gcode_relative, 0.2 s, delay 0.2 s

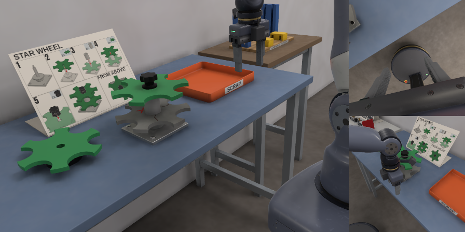R 455 -100 208, -1 -1 -100, -8 -100 1, 72. Base. Camera -202 621 519, 75 -50 -43, -59 -80 -9

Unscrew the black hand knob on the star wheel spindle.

G91 G1 X28.9 Y33.7 Z2.4 A0.1 B-0.1 C-2.3 S72.0
